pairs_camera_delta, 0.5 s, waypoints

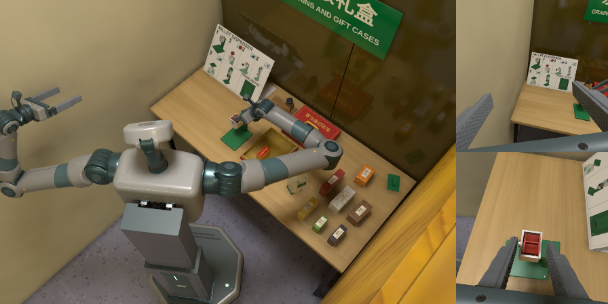R 57 -180 1969, -41 3 91, 70 -63 34, 46. L -635 -227 1574, 57 -48 67, 82 30 -49, 128. Base. Camera 1848, -4 -50 -87

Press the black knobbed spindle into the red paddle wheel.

R: position x=+42 y=-21 z=-2 rotation rx=-17.5 ry=-12.3 rz=+26.2 grip=+3 | L: position x=+0 y=-1 z=+1 | base forward=+0 left=+0 turn_left=+0.0
